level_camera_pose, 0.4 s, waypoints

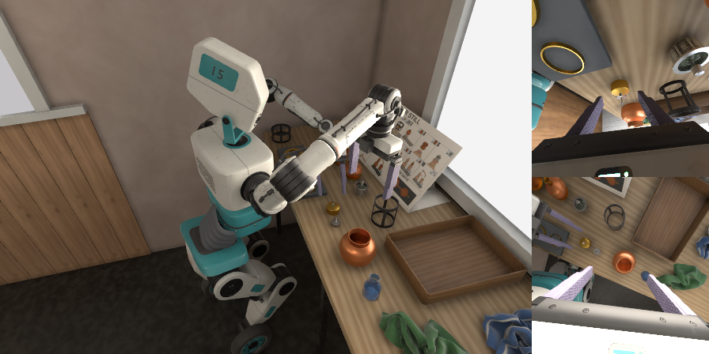R 262 615 725, 0 100 0, 49 0 -87, 128. L 205 848 944, 2 71 -71, 100 0 3, 81. Base. Camera 914, -4 62 78, 100 6 0
R566654431500600500549500413128 L551712486502571429600500503081 B500500500

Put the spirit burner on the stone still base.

L551722476503571429600499504081
